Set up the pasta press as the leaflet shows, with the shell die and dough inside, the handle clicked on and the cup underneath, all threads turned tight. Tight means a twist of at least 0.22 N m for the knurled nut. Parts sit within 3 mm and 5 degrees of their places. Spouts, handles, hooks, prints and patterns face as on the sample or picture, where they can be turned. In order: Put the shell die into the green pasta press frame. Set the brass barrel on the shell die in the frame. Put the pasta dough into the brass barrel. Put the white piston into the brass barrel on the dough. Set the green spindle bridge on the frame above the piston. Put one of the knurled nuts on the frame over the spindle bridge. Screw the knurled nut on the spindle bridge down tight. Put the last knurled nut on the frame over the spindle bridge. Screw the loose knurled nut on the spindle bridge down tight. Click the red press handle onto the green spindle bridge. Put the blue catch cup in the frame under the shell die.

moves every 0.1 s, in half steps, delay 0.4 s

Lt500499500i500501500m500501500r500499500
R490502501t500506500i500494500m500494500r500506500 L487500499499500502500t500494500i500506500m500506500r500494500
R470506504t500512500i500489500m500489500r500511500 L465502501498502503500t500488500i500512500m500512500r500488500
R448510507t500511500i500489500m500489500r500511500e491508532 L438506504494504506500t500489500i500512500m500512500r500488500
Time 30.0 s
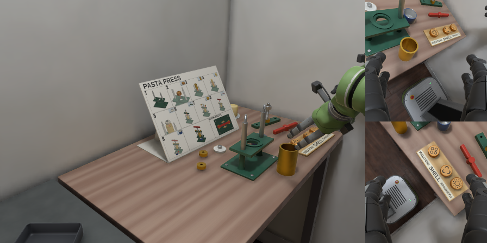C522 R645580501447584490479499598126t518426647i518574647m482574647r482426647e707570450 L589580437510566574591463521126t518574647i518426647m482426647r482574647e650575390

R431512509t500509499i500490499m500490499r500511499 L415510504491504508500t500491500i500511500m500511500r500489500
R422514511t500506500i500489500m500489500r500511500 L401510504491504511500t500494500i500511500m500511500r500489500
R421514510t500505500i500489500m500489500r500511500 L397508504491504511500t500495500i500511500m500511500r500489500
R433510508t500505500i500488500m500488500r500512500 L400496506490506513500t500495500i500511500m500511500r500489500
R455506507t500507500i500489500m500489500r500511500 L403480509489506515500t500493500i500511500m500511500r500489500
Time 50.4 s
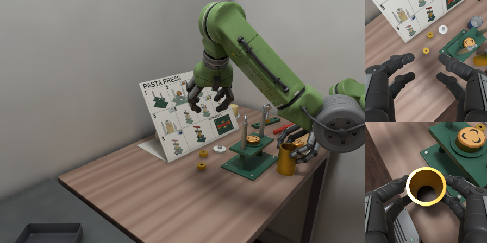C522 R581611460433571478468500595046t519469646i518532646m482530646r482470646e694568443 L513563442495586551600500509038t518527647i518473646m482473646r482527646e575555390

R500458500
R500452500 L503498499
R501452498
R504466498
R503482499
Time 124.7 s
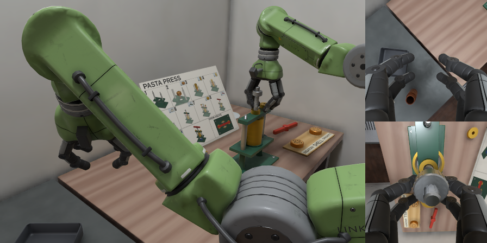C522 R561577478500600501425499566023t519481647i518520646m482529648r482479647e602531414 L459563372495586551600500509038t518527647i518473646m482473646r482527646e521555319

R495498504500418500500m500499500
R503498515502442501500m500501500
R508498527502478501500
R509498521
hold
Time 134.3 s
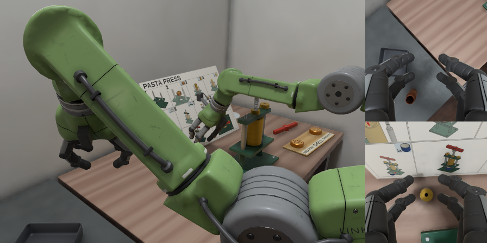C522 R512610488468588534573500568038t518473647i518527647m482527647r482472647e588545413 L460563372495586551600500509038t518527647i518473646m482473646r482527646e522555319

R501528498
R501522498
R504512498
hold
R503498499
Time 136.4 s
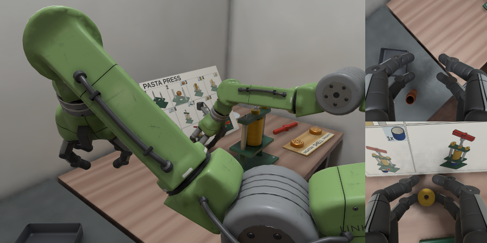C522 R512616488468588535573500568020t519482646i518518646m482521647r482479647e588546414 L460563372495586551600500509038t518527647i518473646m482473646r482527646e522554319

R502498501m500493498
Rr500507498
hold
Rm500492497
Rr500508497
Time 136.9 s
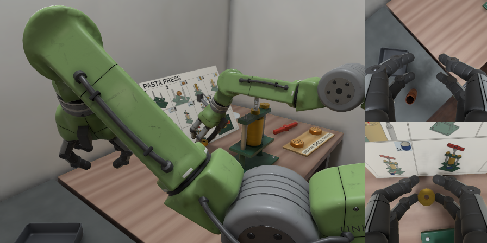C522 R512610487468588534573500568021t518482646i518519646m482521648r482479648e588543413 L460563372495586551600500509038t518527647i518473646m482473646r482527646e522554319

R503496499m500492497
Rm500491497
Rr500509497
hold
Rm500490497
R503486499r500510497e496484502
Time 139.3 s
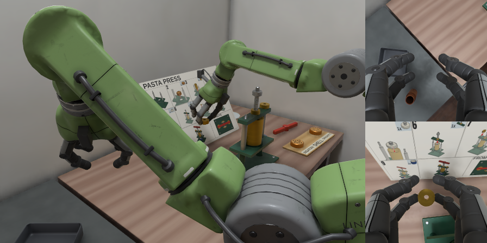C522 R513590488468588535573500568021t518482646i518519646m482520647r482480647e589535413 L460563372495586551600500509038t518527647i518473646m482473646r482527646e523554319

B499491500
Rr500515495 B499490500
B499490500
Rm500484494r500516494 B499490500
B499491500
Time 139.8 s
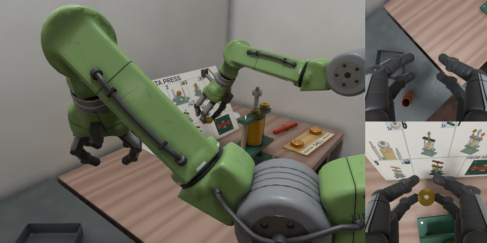C522 R516590491468588534573500568021t518482646i518519646m482520647r482480647e593535416 L464563375495586551600500509038t518527647i518473646m482473646r482527646e526554322

B499492500
Rm500483494 B499493500
Rr500516494 B499494500
B499495500
hold
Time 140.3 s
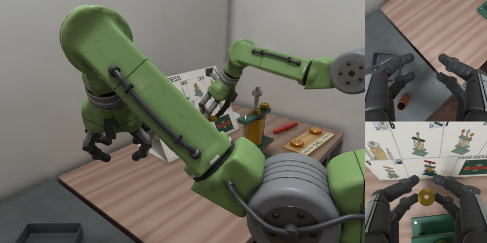C522 R520590494468588534573500568021t518482646i518519646m482520647r482480647e597535419 L468563379495586551600500509038t518527647i518473646m482473646r482527646e530554326

Rm500482493r500517493 B500499500
B500499500
B500498500
B500497500
Rm500481493 B500495500
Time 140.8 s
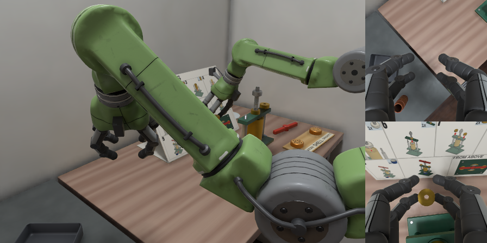C522 R523590496468588534573500568021t518482646i518519646m482520647r482480647e599535421 L470563381495586551600500509038t518527647i518473646m482473646r482527646e532554327

B499493500
Rr500518493 B499492500
Rm500481492 B499491500
B499491500
B499490500
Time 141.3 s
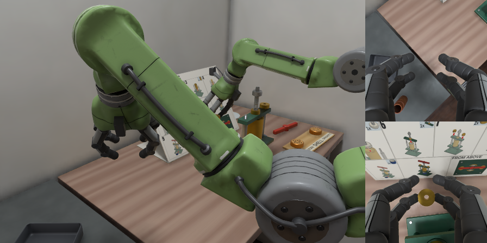C522 R523590497468588535573500568021t518482646i518519646m482520647r482480647e600535422 L471563381495586551600500509038t518527647i518473646m482473646r482527646e533554328

Rm500480492 B499490500
B499490501
Rr500519492 B499491500
B499491500
B499492500
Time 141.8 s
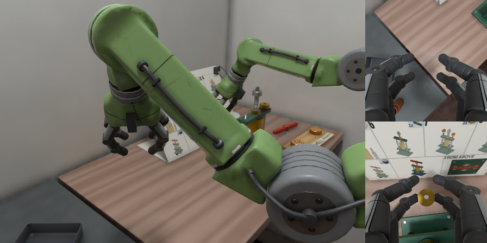C522 R527590500468588534573500568021t518482646i518519646m482520647r482480647e604535425 L475563385495586551600500509038t518527647i518473646m482473646r482527646e537554332

B499493500
Rr500520492 B499494500
Rm500479492 B499496500
B500497500
hold
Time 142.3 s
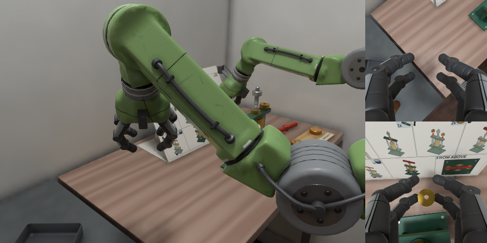C522 R531590504468588534573500568021t518482646i518519646m482520647r482480647e608535429 L479563388495586551600500509038t518527647i518473646m482473646r482527646e541554335

hold
Rr500521492 B499499500
B499496500
B499494500
Rm500478491 B500493500
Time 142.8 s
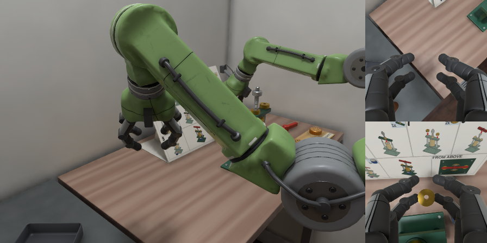C522 R533590505468588534573500568021t518482646i518519646m482519647r482480647e609535430 L480563390495586551600500509038t518527647i518473646m482473646r482527646e543554336

B499492500
Rr500522492 B499491500
B499491500
B499491500
B499490500
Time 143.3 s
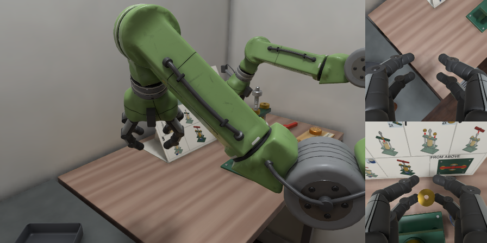C522 R534590506468588535573500568021t518482646i518519646m482519647r482480647e611535431 L482563391495586551600500509038t518527647i518473646m482473646r482527646e544554338

B499490500
Rm500477491r500523491 B499490500
B499491500
B499492500
B499493500
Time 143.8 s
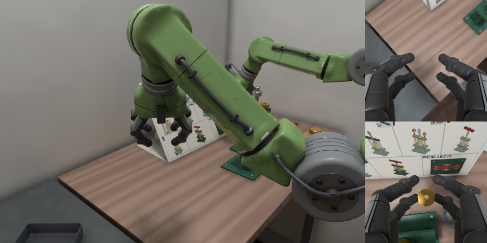C522 R538590510468588534573500568021t518482646i518519646m482519647r482480647e615535435 L486563394495586551600500509038t518527647i518473646m482473646r482527646e548554341

B499495500
B500496500
Rr500524490
Rm500476490 B500499500
B499499500
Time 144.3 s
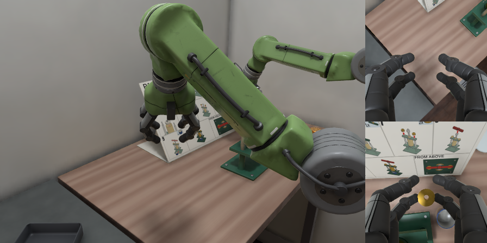C522 R542590513468588534573500568021t518482646i518519646m482519647r482480647e619535438 L490563398495586551600500509038t518527647i518473646m482473646r482527646e552554344

B499497500
B500496500
Rr500525490 B500495500
B499493500
B499492500
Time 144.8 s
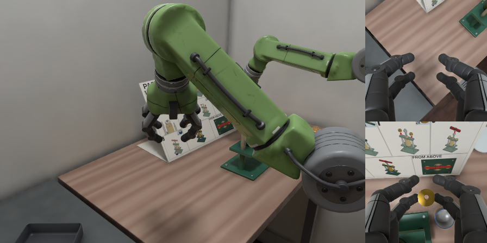C522 R543590514468588534573500568021t518482646i518519646m482519647r482480647e620535439 L490563398495586551600500509038t518527647i518473646m482473646r482527646e553554345

Rm500475490 B499491501
B499491500
Rr500525490 B499490500
B499490500
B499490500
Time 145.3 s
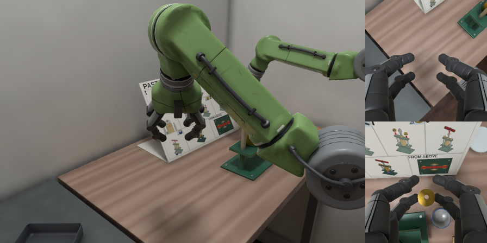C522 R545590516468588534573500568021t518482646i518519646m482520647r482481647e622535441 L493563400495586551600500509038t518527647i518473646m482473646r482527646e555554347

B499491500
Rm500474489 B499491500
Rr500526489 B499492500
B499493500
B499495500
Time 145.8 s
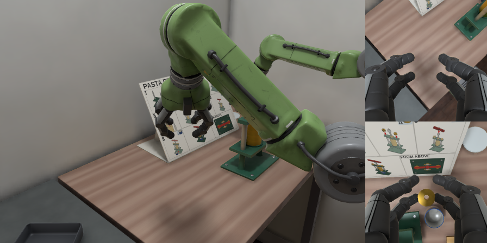C522 R549590519468588534573500568021t518482646i518519646m482520647r482481647e626535444 L497563404495586551600500509038t518527647i518473646m482473646r482527646e559554351

B499496500
hold
hold
Rm500473489 B500499500
B500497500
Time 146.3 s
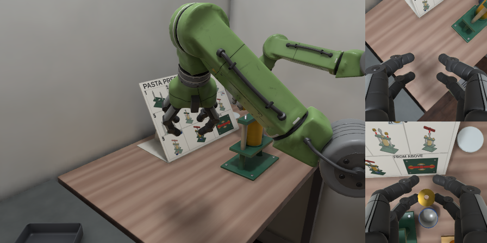C522 R553590522468588534573500568021t518482646i518519646m482520647r482481647e629535447 L500563407495586551600500509038t518527647i518473646m482473646r482527646e563554353

Rr500527489 B500496500
Rm500473488 B500494500
B499493500
B499492500
B499491500
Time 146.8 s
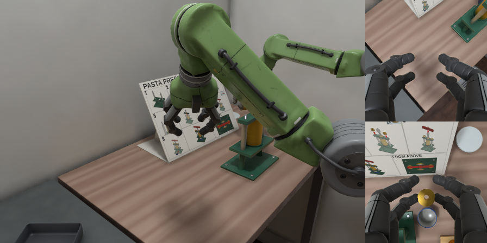C522 R553590522468588535573500568021t518482646i518519646m482519647r482481647e630535448 L501563407495586551600500509038t518527647i518473646m482473646r482527646e563554354

Rr500527488 B499490500
B499490500
B499490500
B499490500
Rm500472487r500528488 B499491500
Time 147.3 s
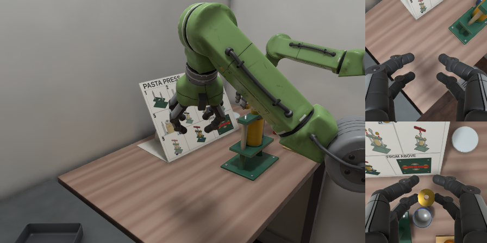C522 R556590525468588534573500568021t518482646i518519646m482519647r482481647e633535450 L504563410495586551600500509038t518527647i518473646m482473646r482527646e566554357

B499492500
B499492500
B499493500
Rr500528487 B499495500
B499497500
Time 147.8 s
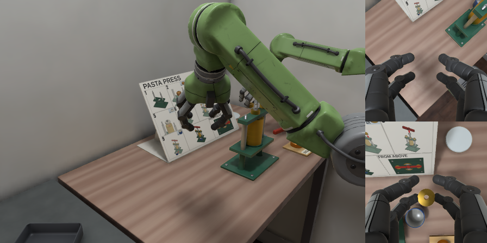C522 R560590529468588534573500568021t518482646i518519646m482519647r482481647e637535454 L508563413495586551600500509038t518527647i518473646m482473646r482527646e570554360

B500498500
hold
B500498500
Rm500471486 B500496500
B499494501
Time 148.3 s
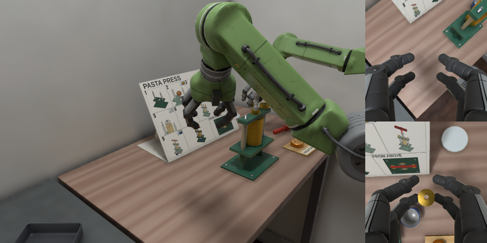C522 R563590531468588534573500568021t518482646i518519646m482519647r482481647e640535456 L511563416495586551600500509038t518527647i518473646m482473646r482527646e573554362

Rr500529487 B499493500
B499492500
B499491500
B499490500
Rr500529486 B499490500
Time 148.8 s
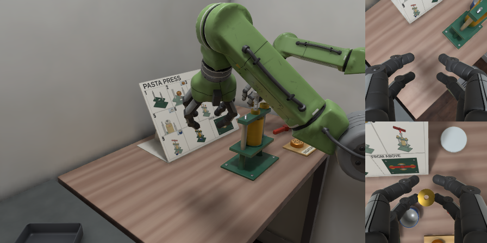C522 R564590532468588534573500569021t518482646i518519646m482519647r482481647e641535457 L511563416495586551600500509038t518527647i518473646m482473646r482527646e574554363

Rm500471486 B499492500
B499493500
B499494500
B500496500
Rm500470486
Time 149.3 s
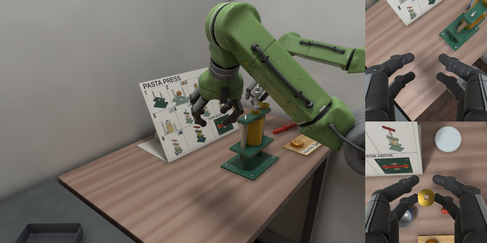C522 R568590535468588534573500569021t518482646i518519646m482519647r482481647e645535461 L516563420495586551600500509038t518527647i518473646m482473646r482527646e578554367

hold
hold
Rr500530485
Rm500470485
hold
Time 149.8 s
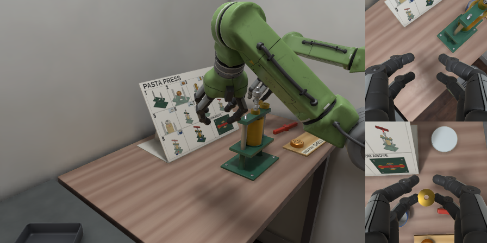C522 R570590537468588534573500569021t518482646i518519646m482519647r482481647e647535462 L518563422495586551600500509038t518527647i518473646m482473646r482527646e580554368

hold
hold
hold
R498478492500498500500
R488456481500494500500
